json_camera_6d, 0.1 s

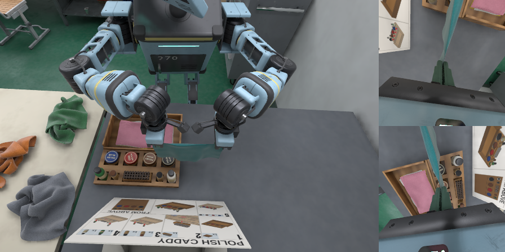R -103 58 649, -5 55 83, -2 83 -55, 2. L 98 65 655, -5 54 84, 2 -84 54, 2. Base. Camera 770, 4 -54 -84
{"right": {"position": [-0.103, 0.058, 0.649], "rotation": [0.999, 0.046, 0.029, -0.023, 0.833, -0.553], "gripper": 0.002}, "left": {"position": [0.098, 0.065, 0.655], "rotation": [-0.999, -0.039, -0.032, 0.015, -0.838, 0.545], "gripper": 0.002}, "base": [0.000, 0.000, 0.000]}

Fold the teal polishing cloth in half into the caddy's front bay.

{"right": {"position": [-0.102, 0.058, 0.649], "rotation": [0.999, 0.046, 0.030, -0.022, 0.833, -0.553], "gripper": 0.000}, "left": {"position": [0.098, 0.064, 0.655], "rotation": [-0.999, -0.039, -0.032, 0.015, -0.838, 0.545], "gripper": 0.000}, "base": [-0.008, -0.032, 0.000]}
